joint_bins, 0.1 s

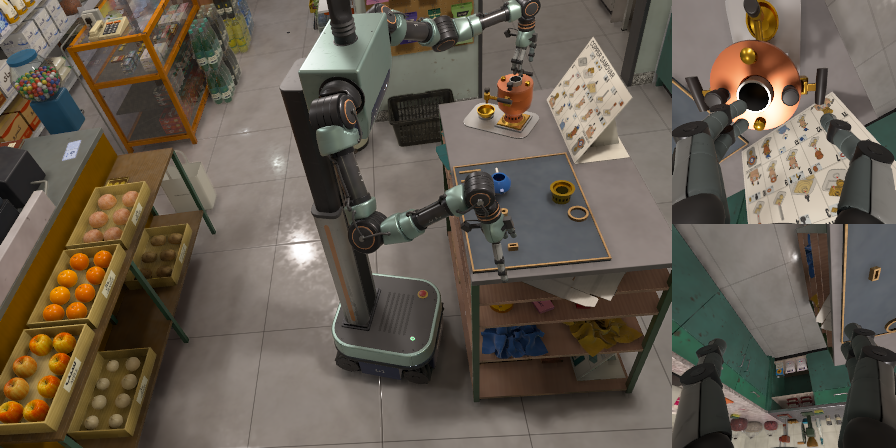R joints 14 28 110 29 -104 -81, 520 -348 1143, 29 0 -96, 0 100 0, 126, tips 0 -75 146, 12 74 147, -12 74 147. L joints 36 46 52 36 -96 -142, 507 628 1112, 1 0 -100, 43 90 1, 82, tips 0 50 146, 12 -49 148, -12 -49 148. Torso joints 945. Base. Camera 559 -1295 2268, -33 63 -70, 94 29 -19

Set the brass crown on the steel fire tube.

128 128 128 128 128 128 255 128 128 128 128 128 128 128 128 128 128 127 130 127 128 134 195 128 128 128 128 128 128 128 128 128 128 128 128 128
